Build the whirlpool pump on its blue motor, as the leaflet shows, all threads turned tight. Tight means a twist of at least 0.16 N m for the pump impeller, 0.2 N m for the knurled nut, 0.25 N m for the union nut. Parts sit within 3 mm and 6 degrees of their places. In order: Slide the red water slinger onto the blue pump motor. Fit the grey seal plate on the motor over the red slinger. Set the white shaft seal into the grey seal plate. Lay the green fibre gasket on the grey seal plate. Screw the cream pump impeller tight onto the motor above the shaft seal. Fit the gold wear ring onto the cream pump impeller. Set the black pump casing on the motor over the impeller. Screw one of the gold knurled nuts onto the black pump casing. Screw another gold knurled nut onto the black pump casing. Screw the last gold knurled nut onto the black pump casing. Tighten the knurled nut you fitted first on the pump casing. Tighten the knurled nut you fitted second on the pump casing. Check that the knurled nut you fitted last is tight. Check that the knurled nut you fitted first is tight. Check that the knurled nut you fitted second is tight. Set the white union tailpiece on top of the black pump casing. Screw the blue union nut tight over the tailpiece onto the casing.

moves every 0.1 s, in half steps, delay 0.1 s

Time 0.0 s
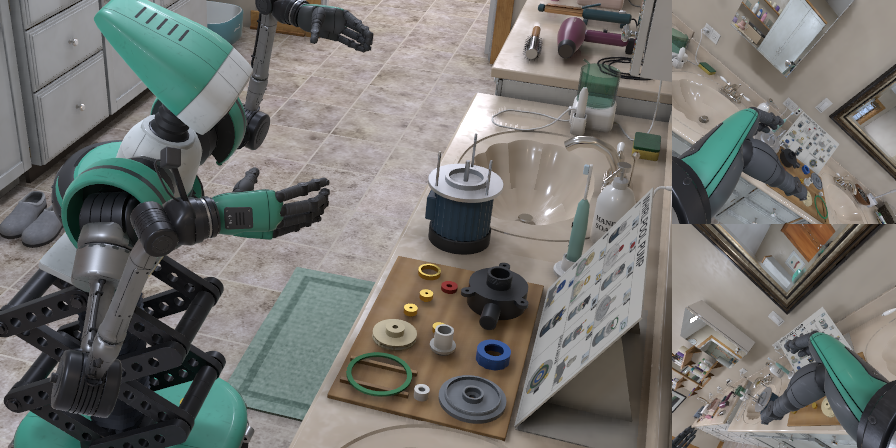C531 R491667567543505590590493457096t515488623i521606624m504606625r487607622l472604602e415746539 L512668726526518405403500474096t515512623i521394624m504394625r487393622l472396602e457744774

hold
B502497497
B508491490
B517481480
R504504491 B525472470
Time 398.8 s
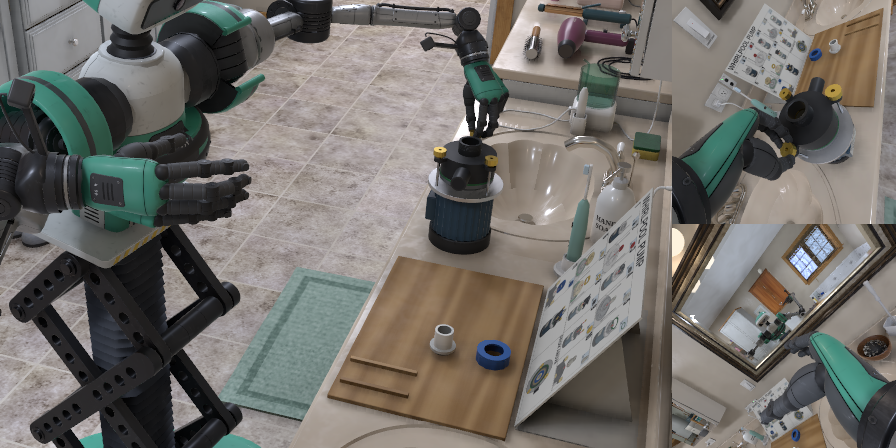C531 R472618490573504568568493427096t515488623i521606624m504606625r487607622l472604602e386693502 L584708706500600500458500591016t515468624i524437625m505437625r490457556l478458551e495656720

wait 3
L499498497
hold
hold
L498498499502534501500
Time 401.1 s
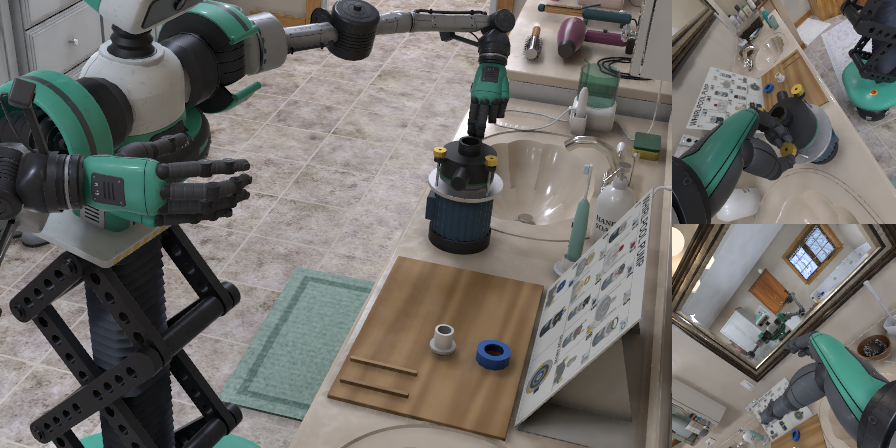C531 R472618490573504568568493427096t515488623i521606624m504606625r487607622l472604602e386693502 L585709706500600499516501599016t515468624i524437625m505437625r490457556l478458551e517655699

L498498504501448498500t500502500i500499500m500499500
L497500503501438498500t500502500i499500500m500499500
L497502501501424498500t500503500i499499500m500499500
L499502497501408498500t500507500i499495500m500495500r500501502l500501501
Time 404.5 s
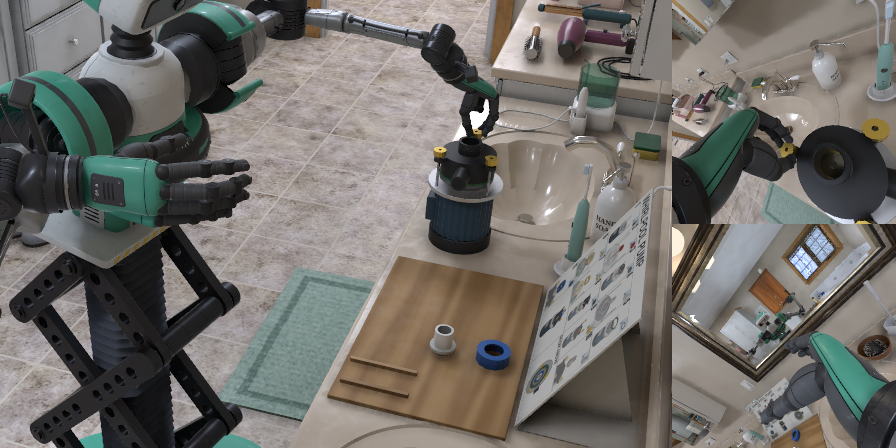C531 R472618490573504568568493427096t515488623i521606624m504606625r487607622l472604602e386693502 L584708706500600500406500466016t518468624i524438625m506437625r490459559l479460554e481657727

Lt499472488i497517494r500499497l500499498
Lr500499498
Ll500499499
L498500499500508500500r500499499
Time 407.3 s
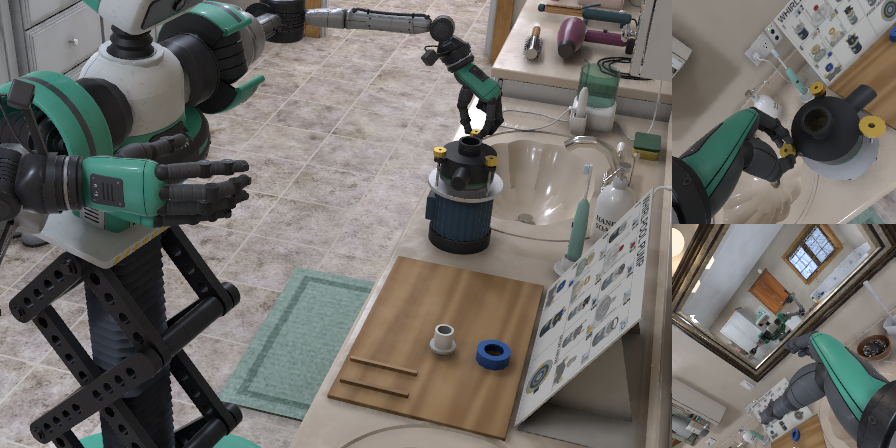C531 R472618490573504568568493427096t515488623i521606624m504606625r487607622l472604602e386693502 L584708706500600500414500551015t516469623i524439625m506437625r490457556l478459551e481659727

L500498500500506500500t494472488i498515494m500513495
hold
hold
L500500500500534500500
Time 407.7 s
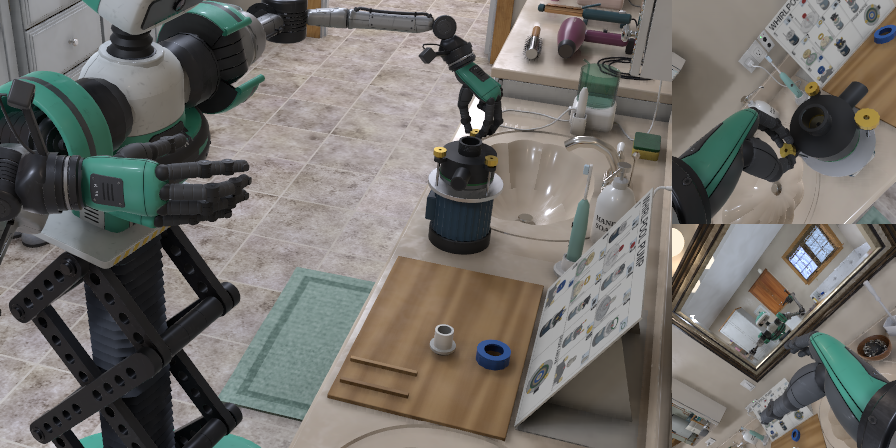C531 R472618490573504568568493427096t515488623i521606624m504606625r487607622l472604602e386693502 L584708706500600500416500555015t516469624i525440625m507437625r490457556l478459551e482659727

L499500502499562502500
L500498500499552502500
hold
L500498500500506500500
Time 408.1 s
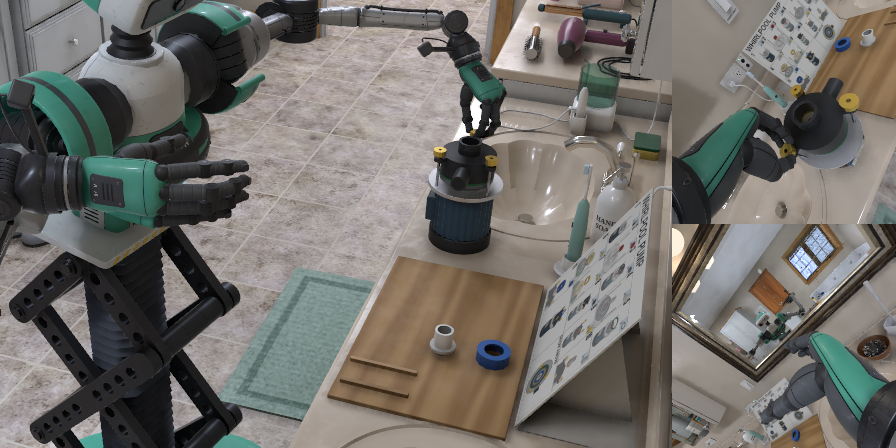C531 R472618490573504568568493427096t515488623i521606624m504606625r487607622l472604602e386693502 L584708705500600500436500577015t517469624i525440625m507437625r490457556l478459551e488658724

hold
hold
L501500503500516500500
L501500503500528500500i496512495
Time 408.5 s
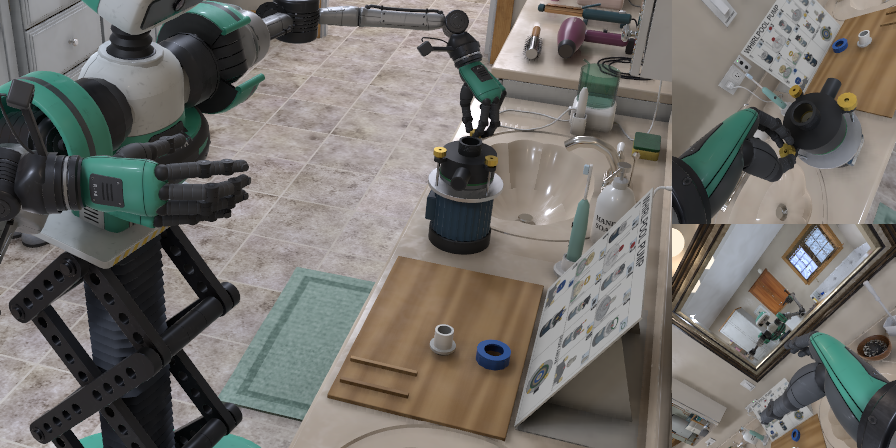C531 R472618490573504568568493427096t515488623i521606624m504606625r487607622l472604602e386693502 L584708705500600500437500578014t516468623i525441625m507437625r490457556l478459551e488658724

L502500501502524501500
L502500501
hold
hold
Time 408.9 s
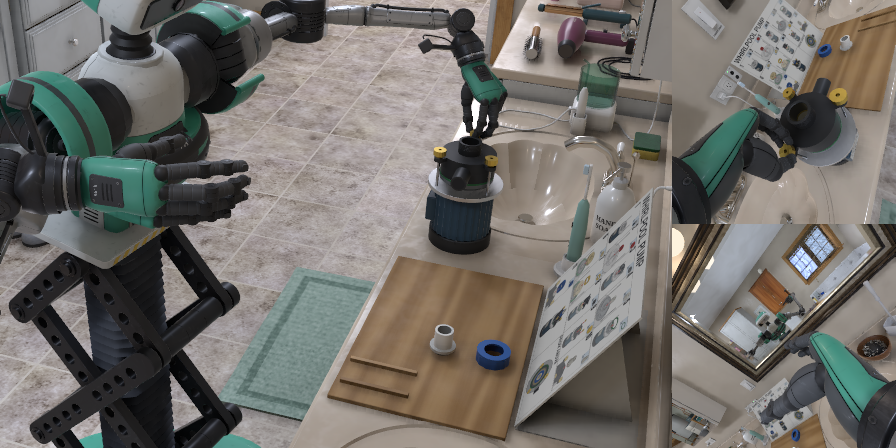C531 R472618489573504568568493427096t515488623i521606624m504606625r487607622l472604602e386693502 L584708705500600500447500585014t517468624i524441625m506437625r490457556l478459551e492657722

L503500503500496500500t495486495i499507498m500507497
L504500502500484500500t500501500i500501500m500501500
L502500501500456500500i500499500m500499500
L502500501501434498500t499501500i499498500m500498500
L499500502501448498500t499500500i499498500m500497500
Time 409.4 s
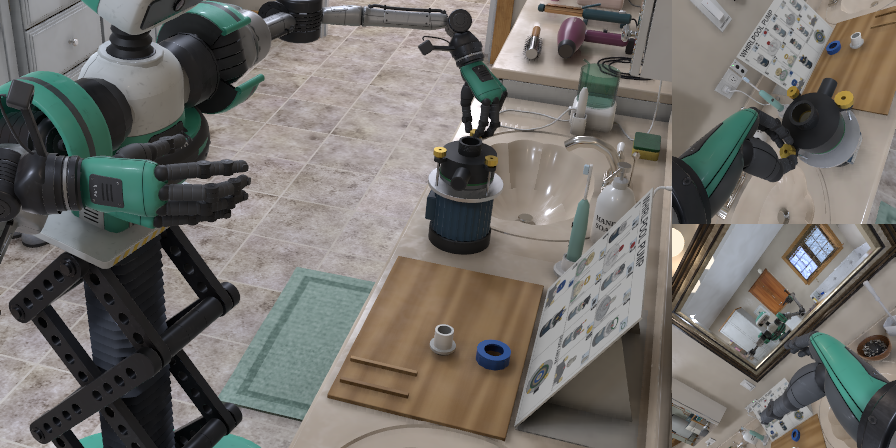C531 R472618489573504568568493427096t515488623i521606624m504606625r487607622l472604602e386693502 L584708705500600500436500577018t518471624i524440625m506436626r490457556l478459551e489657724

Lt500502500i500498500m500497500
Lt499505500i500493500m500495500r500501502l500501502
Li500492500m500496500r501503504l500502505
Lt498503500i500494500m500498500r500502506l500501504
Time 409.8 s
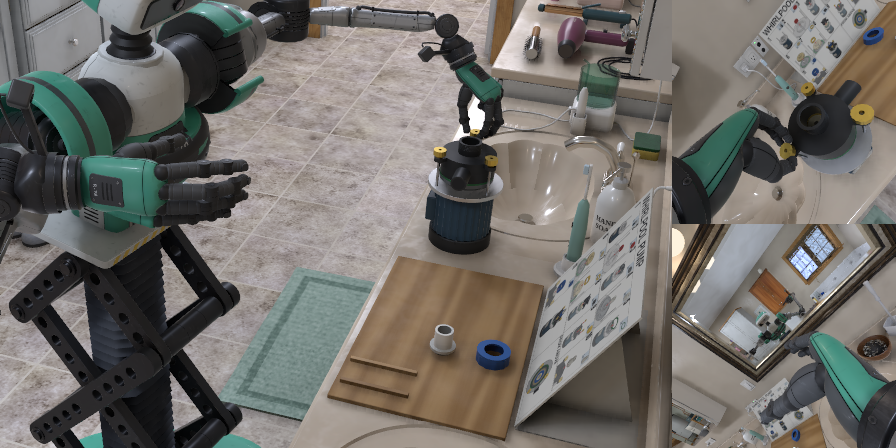C531 R472618490573504568568493427096t515488623i521606624m504606625r487607622l472604602e386693502 L584708705500600500420500560027t517474624i524434625m506431626r490458557l478459552e483658726

Li500498500r500501503
L499500502r500500502l501500502
Lr500500502
hold
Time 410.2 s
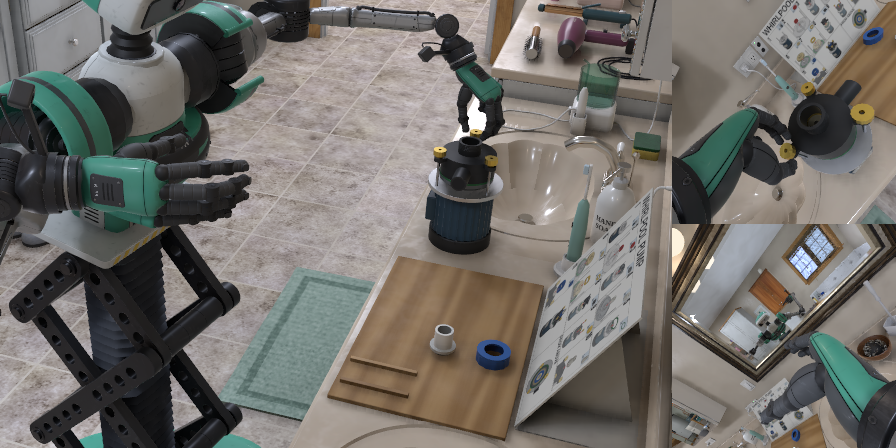C531 R472618490573504568568493427096t515488623i521606624m504606625r487607622l472604602e386693502 L584708706500600500420500561031t515476624i524430625m506430626r490460562l478460556e483658726

Lr500500502l500500502
Lr500500502
Lr500500502
Lt500496500i500505500m500506499r500500502l501501501
hold
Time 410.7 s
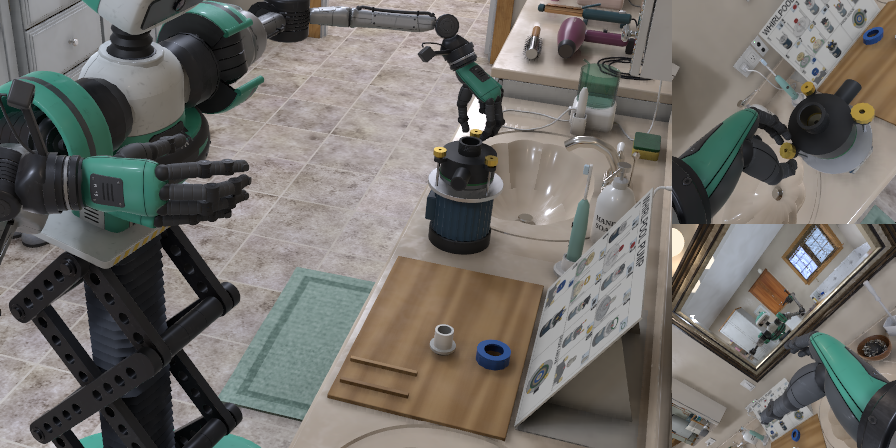C531 R472618490573504568568493427096t515488623i521606624m504606625r487607622l472604602e386693502 L584708706500600500420500561031t515476624i524430625m506430626r490460565l478460559e483658726

Li500505500m500505500
Lt500497500i500505500
Li500505500m500499500
Lt500497501i500505500
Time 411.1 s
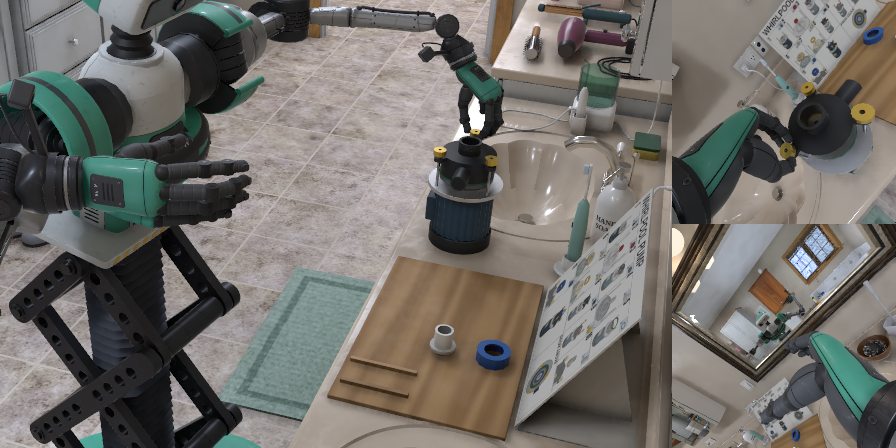C531 R472618490573504568568493427096t515488623i521606624m504606625r487607622l472604602e386693502 L584708706500600500420500561021t515472624i524437625m506435626r490460566l479461559e483658726

Lt500501500i500501499m500502499
Lt501491497i499505498m500507498r500500498l500499499
Lt501484495i498508497m499510497r500500497l500500497
Lt502480493i498510496m499510496l501500497
L499500502500502500500t502480493i498510497m499510496r500500497l501500497
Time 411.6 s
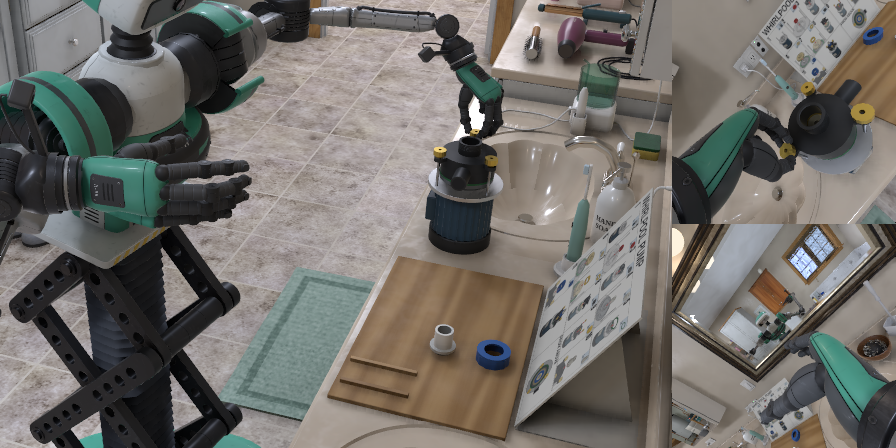C531 R472618490573504568568493427096t515488623i521606624m504606625r487607622l472604602e386693502 L584708706500600500421500561017t516470624i523439625m506436625r490460564l479461558e483658726

L499498502499510497500t502479493i499511497m500511496r500500497l501499497
L499498502499524497500t502479493m500512496
L499500502498542499500t502476491i498513495m500513495r500500497l500500498
L500500500500542500500t500481493i498511496m500511496l500500498
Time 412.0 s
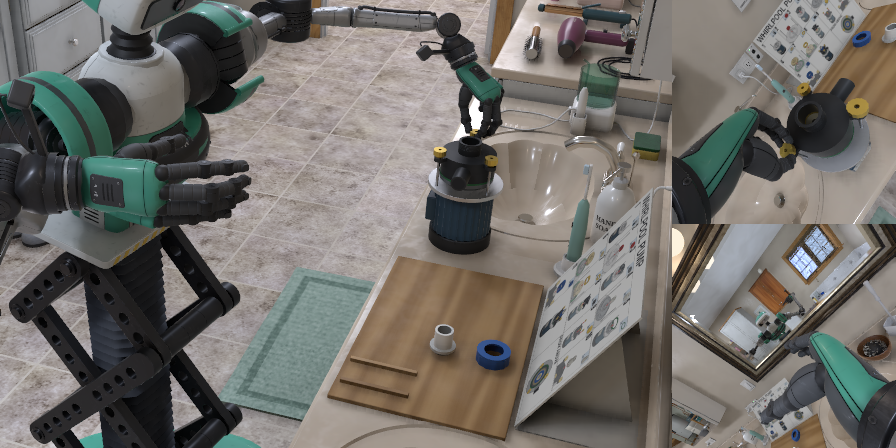C531 R472618490573504568568493427096t515488623i521606624m504606625r487607622l472604602e386693502 L584708706502600500428501569016t517469624i524439625m506437625r490460561l479460554e484658726

L500498500500526500500r500499497l500500498
Lt497477491i498513495m499510495l500499498
Lt496474490i497515495m499512495
Lt496472488i497516494m499513494r500499499l500499499
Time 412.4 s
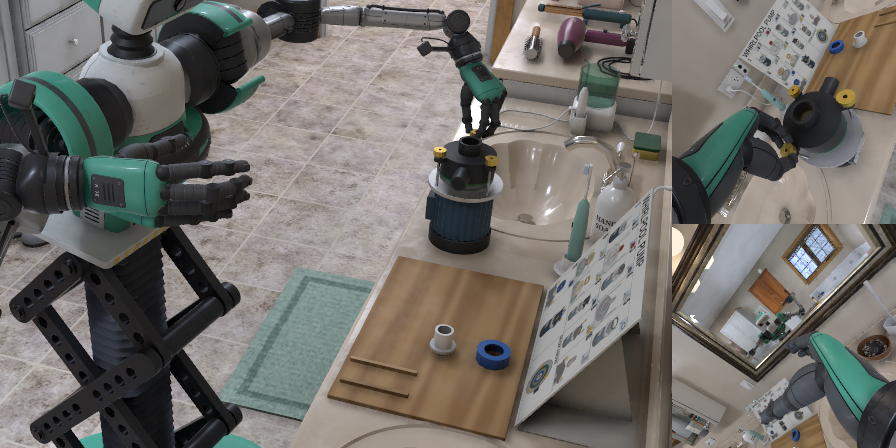C531 R472618490573504568568493427096t515488623i521606624m504606625r487607622l472604602e386693502 L584708706502600499440501580015t520468624i524438625m505438625r490459557l479460552e489657724

Lm500513494l500499499
L498500499500504500500t496472488i498517493r499499499
L497500501500524500500t495472488r499499499
L499498502500542500500
L499498502500536500500
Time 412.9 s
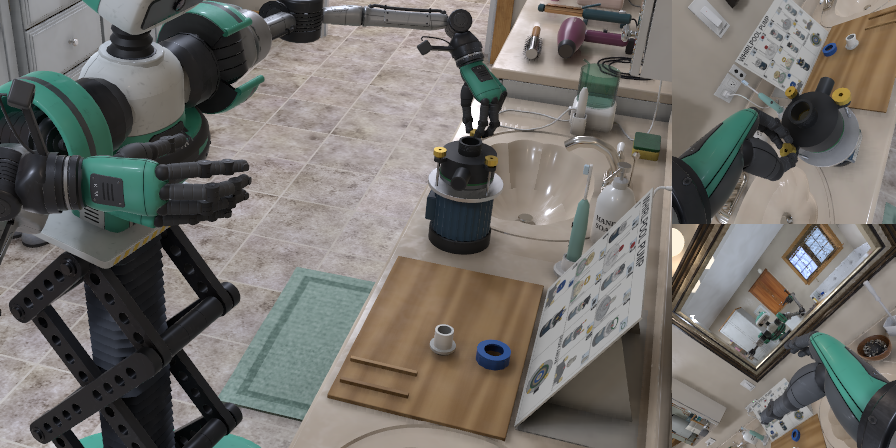C531 R472618490573504568568493427096t515488623i521606624m504606625r487607622l472604602e386693502 L584708706502600499448502585014t520468624i524439625m505438625r490458556l478459551e490657723

L500498500t493473488i497516494r500499499
hold
Lt490474488
hold
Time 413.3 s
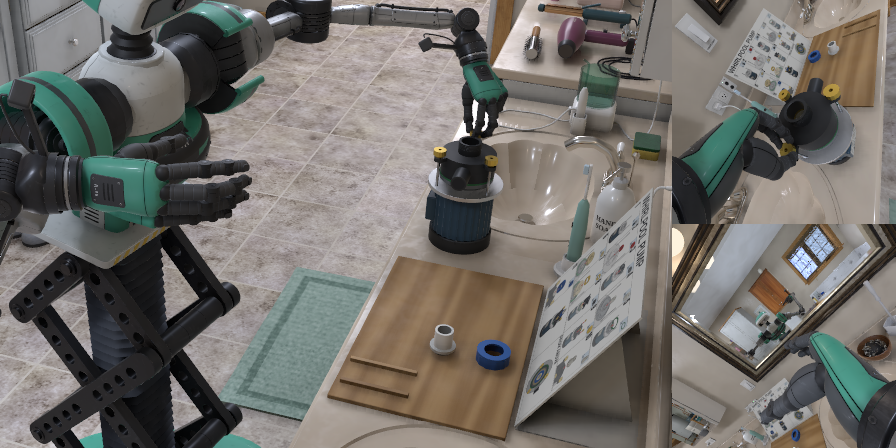C531 R472618490573504568568493427096t515488623i521606624m504606625r487607622l472604602e386693502 L584708706502600499457502590013t521467623i525439625m504438625r490457556l478459551e494656721

hold
hold
L501498498t488474488i496515494m501514493
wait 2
Lt495487496i498508498m501507497
Lt501500500i501500500m500501500
Lt500501500i501499500m500499500
Lt499501500i500499500m500498500
Lt499501500i500498500m500497500
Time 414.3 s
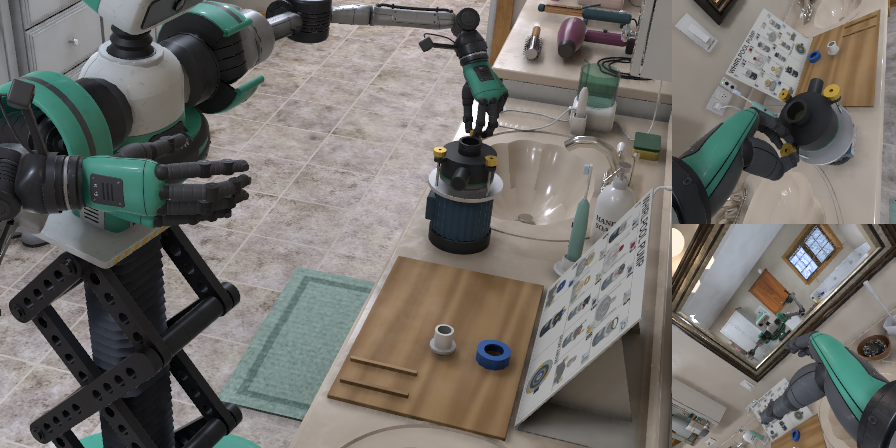C531 R472618490573504568568493427096t515488623i521606624m504606625r487607622l472604602e386693502 L584708706502600499458502591016t523469624i525438625m504438625r490457556l478459551e494656721

Lt499502500i500497500m500497500
Lt496508500i500491500m500492500r500501504l500501503
Lt493509500i499492500m501494500
Lt494506500r500502507l501502506
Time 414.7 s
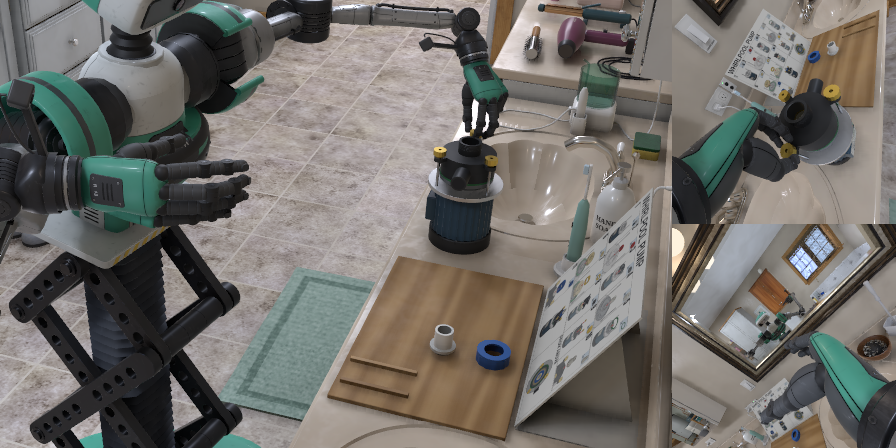C531 R472618490573504568568493427096t515488623i521606624m504606625r487607622l472604602e386693502 L584708706502600499458502591024t521472624i525434625m504433625r490457556l478459551e495656721

Lm501499500l500501504
Lm501499500r500499503l500500502
Lr500500502l500500502
Lr500500502
Lr500501503
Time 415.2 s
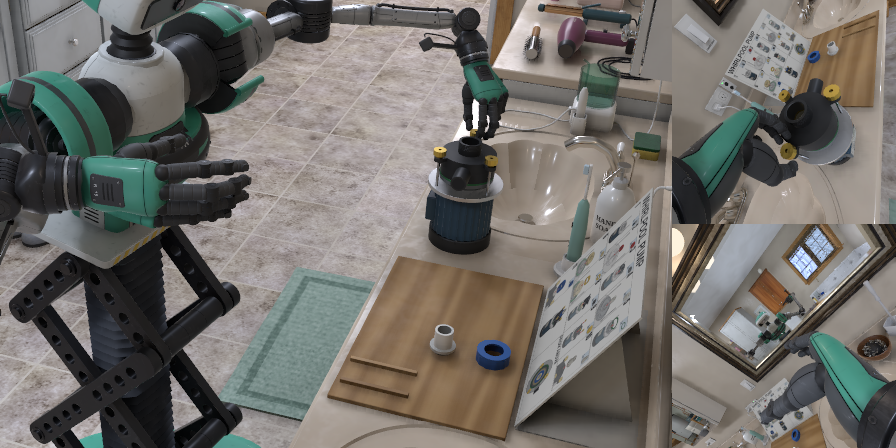C531 R472618490573504568568493427096t515488623i521606624m504606625r487607622l472604602e386693502 L584708706502600499458502591035t515478624i524429625m506428625r490459564l478460557e495656721

Lr500501501l501500501
L500490500r500501501l501500501
L500476500
L501462494502494501500l500500501
L502454486502486501500
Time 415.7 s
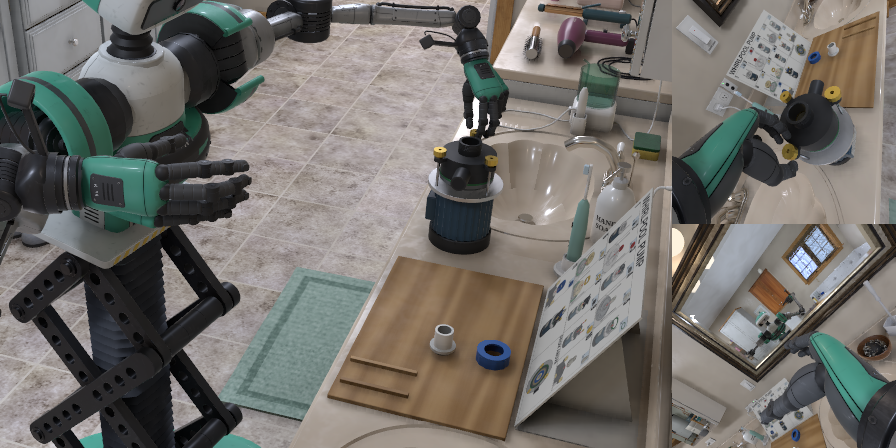C531 R472618490573504568568493427096t515488623i521606624m504606625r487607622l472604602e386693502 L584705706502600499458502591035t515478624i524429625m506428625r490460566l479461559e494656721

L502458475500476500500
L504472467500468500500
L503486462500464500500e475512511
L504494460500464500500e477514507
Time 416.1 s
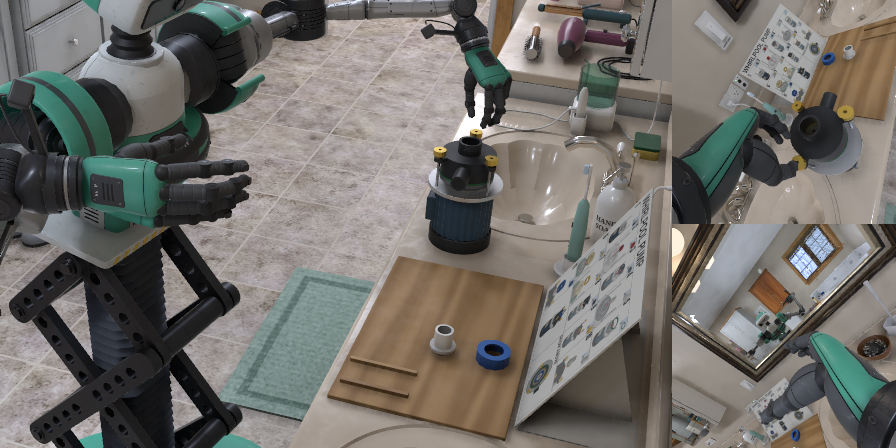C531 R472618490573504568568493427096t515488623i521606624m504606625r487607622l472604602e386694502 L585698700501600500442501581035t515478624i524429625m506428625r490460566l479461560e490657723

L506498461498464499500
L506498461498462499500
L503502462500462500500
L504500460500464500500
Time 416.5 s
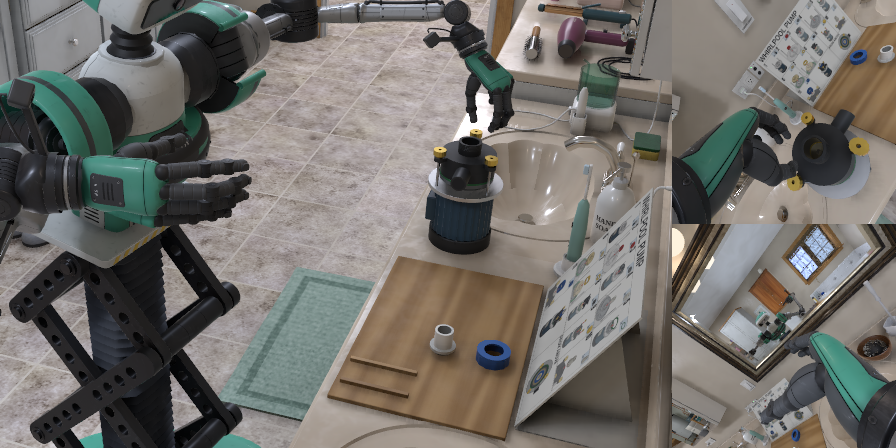C531 R472618490573504568568493427096t515488623i521606624m504606625r487607622l472604602e386693502 L586698693501600500425501566035t515478624i524429625m506428625r490460566l479461560e487658724

L504498460498464499500
L504500460498464499500
L504500460500462500500
L504500460500462500500
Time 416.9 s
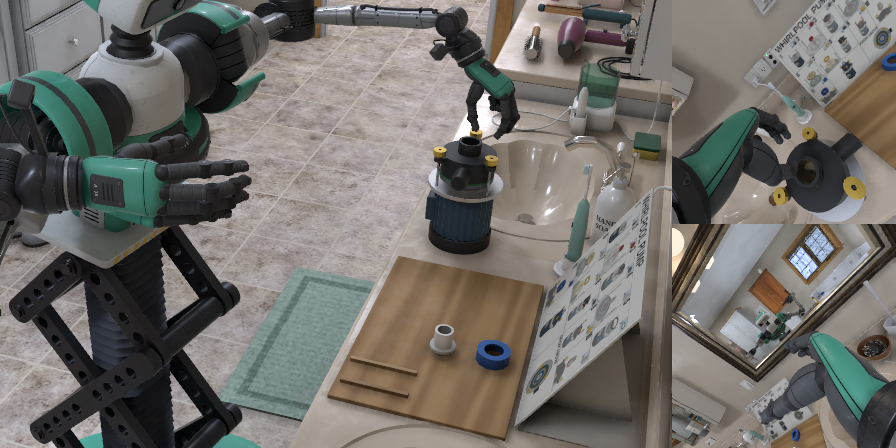C531 R472618490573504568568493427096t515488623i521606624m504606625r487607622l472604602e386693502 L587698685501600499411501545035t515478624i524429625m506428625r490460566l479461560e486658725

L504502460500464500500
L505506465501466498500
L504514471500472500500
L502524481500480500500
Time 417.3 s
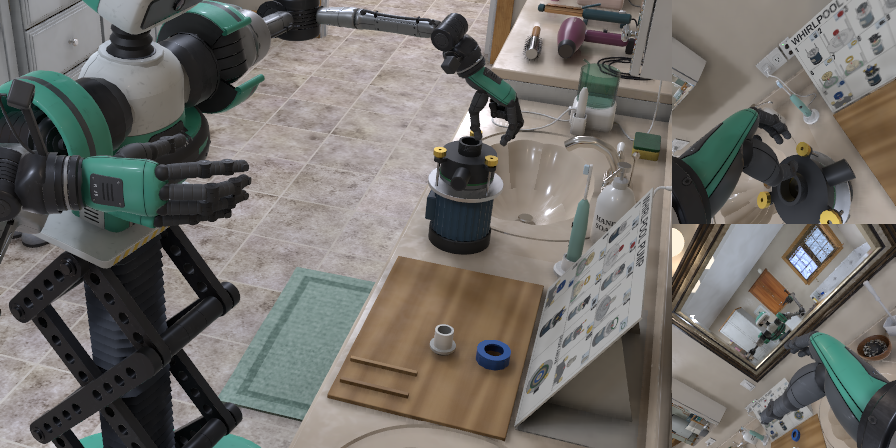C531 R472618490573504568568493427096t515488623i521606624m504606625r487607622l472604602e386693502 L588698677501600500402501521035t515478624i524429625m506428625r490460566l479461560e489656724

L500526489500490500500
hold
hold
hold
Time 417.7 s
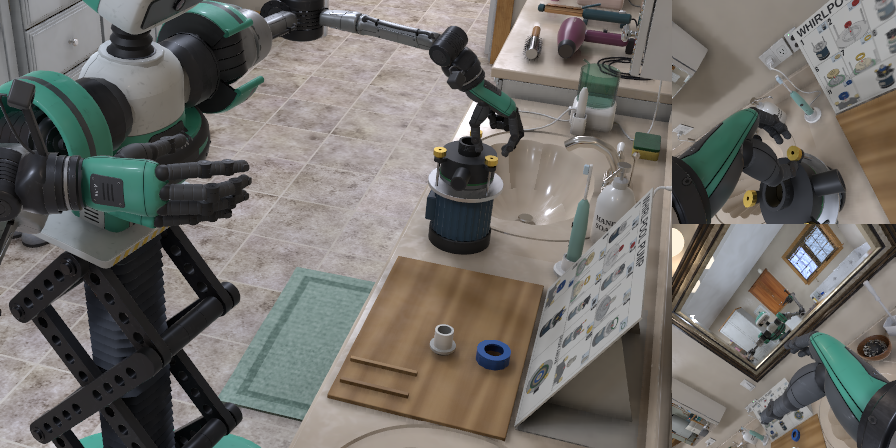C531 R472618490573504568568493427096t515488623i521606624m504606625r487607622l472604602e386693502 L588703675501600500401501512035t515478624i524429625m506428625r490460566l479461560e491656723

L499512502
L499524502498502499500
L499528502
L497522501
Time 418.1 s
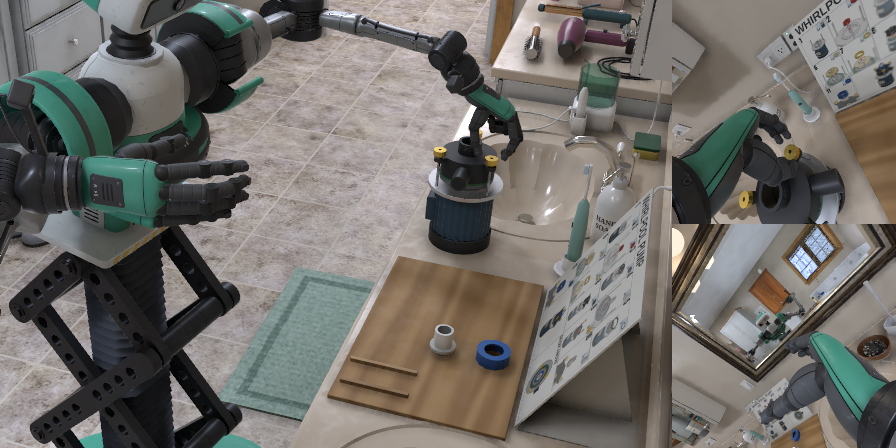C531 R472618490573504568568493427096t515488623i521606624m504606625r487607622l472604602e386693502 L588706675502600499401502512035t515478624i524429625m506428625r490460566l479461560e491656723

L498514499
hold
hold
hold
Lt500496500i500505500m500505500
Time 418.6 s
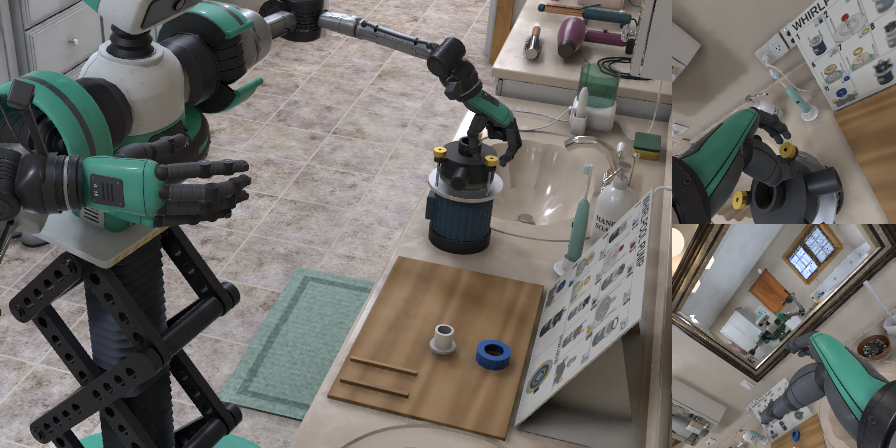C531 R472618490573504568568493427096t515488623i521606624m504606625r487607622l472604602e386693502 L588708675502600499401502512035t515478624i524429625m506428625r490460566l479461560e490656723

hold
Li500505500m500505500
Lt499497500i500505500m500505500
Lt499497500i500505500m501500500
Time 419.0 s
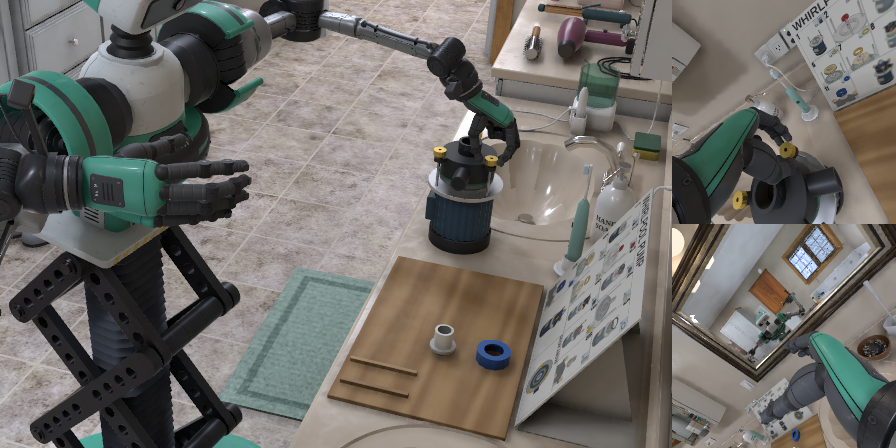C531 R472618490573504568568493427096t515488623i521606624m504606625r487607622l472604602e386693502 L588708675502600499401502513026t516475624i524434625m506433625r490460566l479461560e490656723

Li500505500m500499500
Lt500497501i499506500
Lt500497501i499501500
Lt500496500
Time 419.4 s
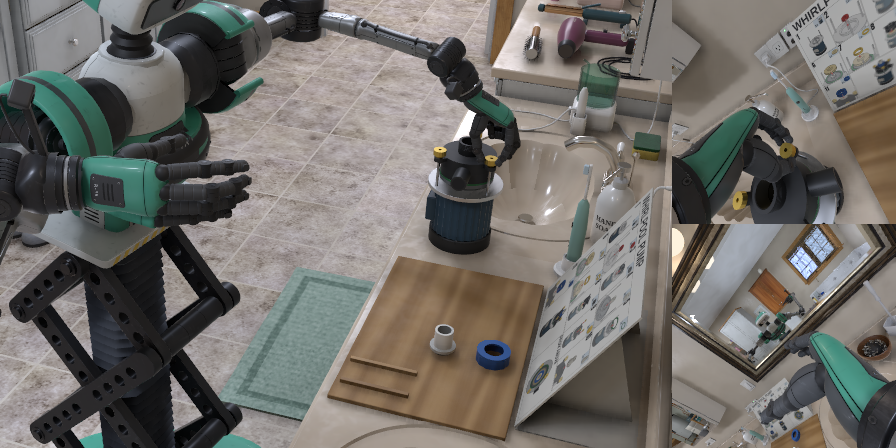C531 R472618490573504568568493427096t515488623i521606624m504606625r487607622l472604602e386693502 L588708675502600499401502513021t515471625i524438626m506432626r490460566l479461560e490656723

Lt500494500
Lt501494498i500505498m500503499
Lt501488496i499510497m500506498r500499498l500500498
Lt501485495i498511497m500508497r500500497l501500497
Lt502482494i498512497m500509497r500500497
L500498500500504500500t502479493i498513496m500509497r500500497l501499497
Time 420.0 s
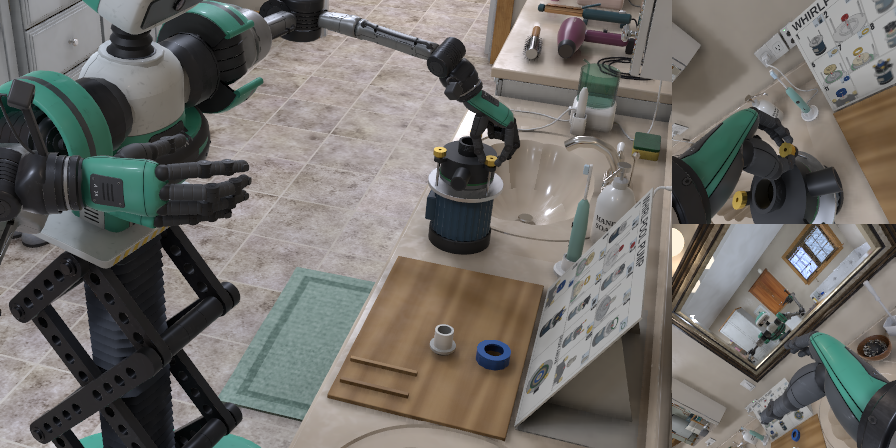C531 R472618490573504568568493427096t515488623i521606624m504606625r487607622l472604602e386693502 L588708675502600499401502513017t515468624i524439626m506434625r490460564l479461558e490656723

L501498503502510501500t503477491m499510496r500500497
L499498502502524501500r500500497l500500498
L500498500500542500500r500500497l500500498
L500498500500542500500t502475491i497514495m500511496l500500498
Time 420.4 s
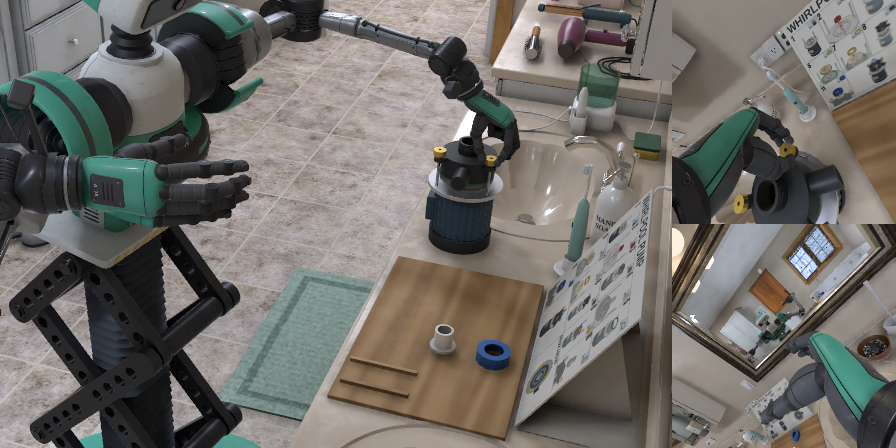C531 R472618490573504568568493427096t515488623i521606624m504606625r487607622l472604602e386693502 L588708675501600500402501520016t516468624i525439626m506435625r490460561l479460555e490656723

L502498501500526500500t502472489i496516494m500512495r500499497l500499498
Lt502469487i496517493m500513495l500499498
Lt501472488i497516493m500511495
Lt502469486i497517493m500512495r500499499l500499499
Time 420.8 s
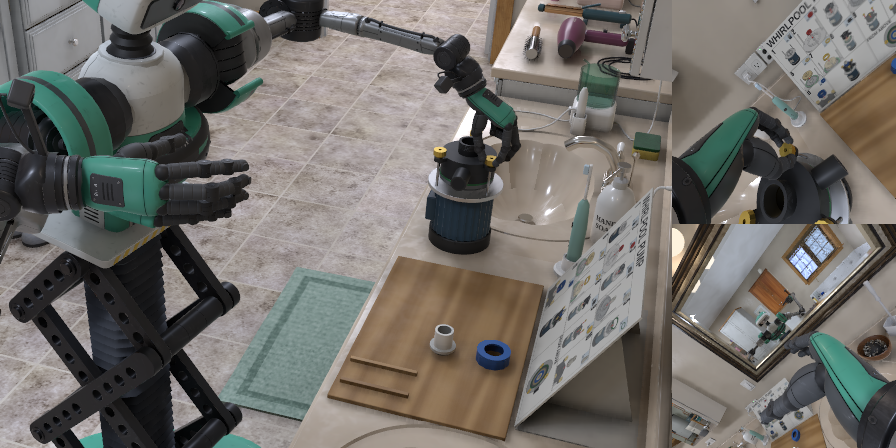C531 R472618490573504568568493427096t515488623i521606624m504606625r487607622l472604602e386693502 L588708675501600500408501540015t516468624i524440626m506435625r490459557l478459552e490656723

L502498501500514500500l500499499
L499498502500542500500r499499499
L502498501500550500500t501469486r499499499
L502498501498530499500
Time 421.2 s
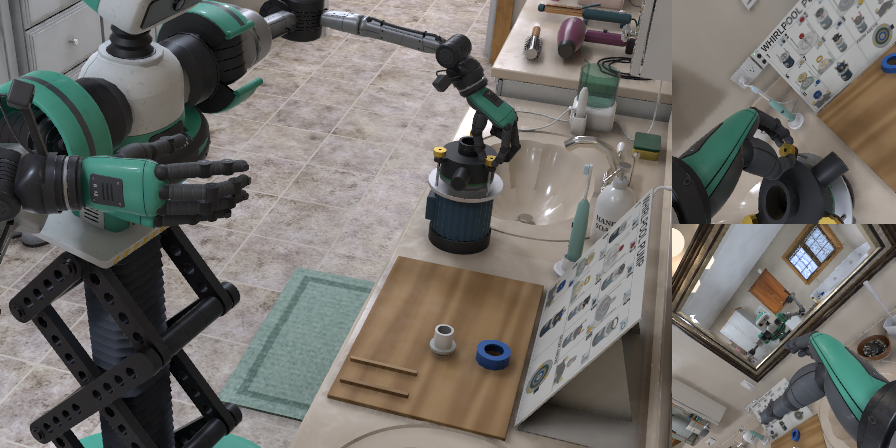C531 R472618490573504568568493427096t515488623i521606624m504606625r487607622l472604602e386693502 L588708675501600500414501550015t516467624i524440625m506435625r490458557l478458551e491656723

L502496501498510499500
hold
hold
hold
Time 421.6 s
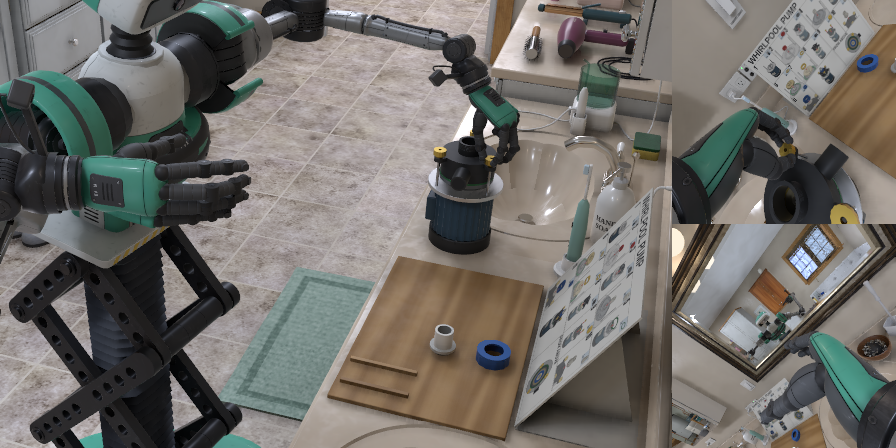C531 R472618490573504568568493427096t515488623i521606624m504606625r487607622l472604602e386693502 L588708675501600499421501562015t516467624i524440625m506435625r490458556l478458551e492656722

L502498501502532501500
L502498501502560501500
L502498501500552500500
hold
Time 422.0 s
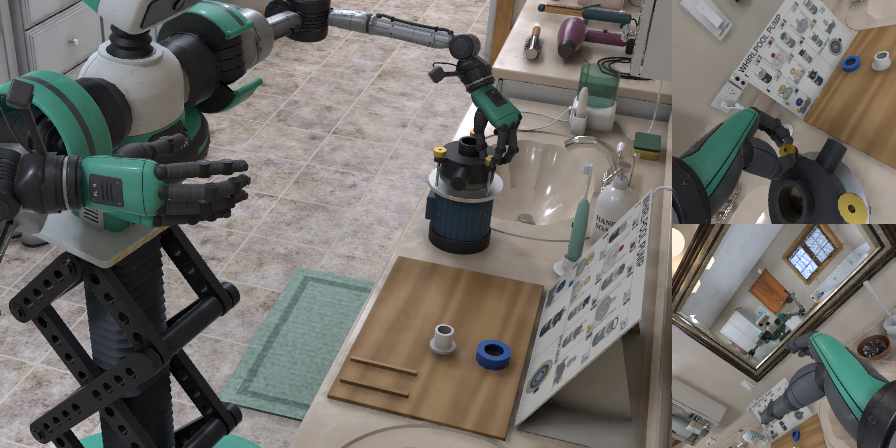C531 R472618490573504568568493427096t515488623i521606624m504606625r487607622l472604602e386693502 L588708675501600500439501579015t516467624i524440625m506435625r490458556l478458551e496655720

hold
hold
L502498501500532500500
L502498501500560500500t500470486r500499500
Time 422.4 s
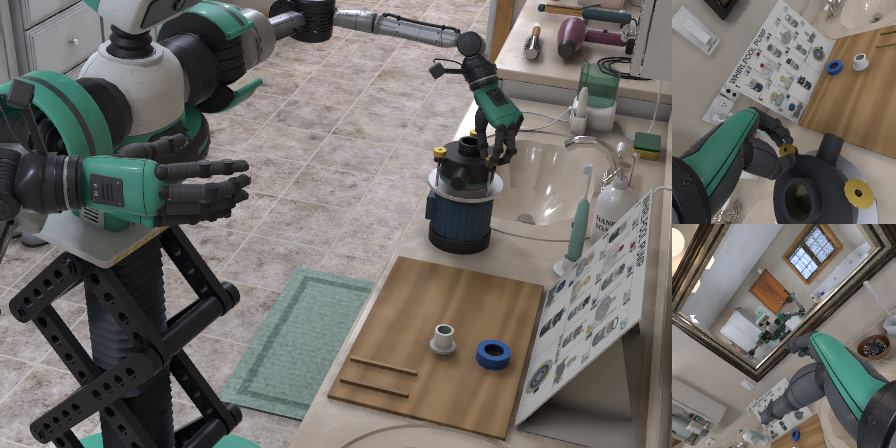C531 R472618490573504568568493427096t515488623i521606624m504606625r487607622l472604602e386693502 L588708675501600499443501582015t516467624i524440625m506435625r490458556l478458551e496655720

L503498499500552500500
hold
hold
hold
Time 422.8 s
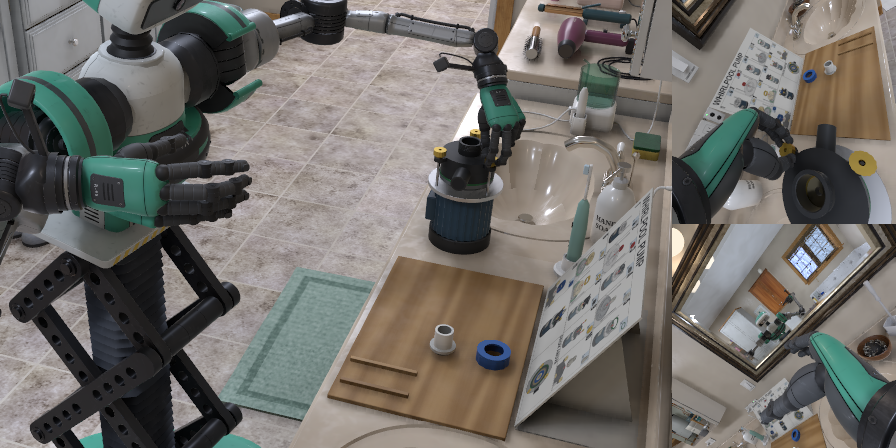C531 R472618490573504568568493427096t515488623i521606624m504606625r487607622l472604602e386693502 L588708675501600499469501595015t516467624i524439625m506435625r490457556l478458551e502654715

L503498499500534500500
L503496499500562500500
L503496499500550500500t499470487
L502496496500522500500
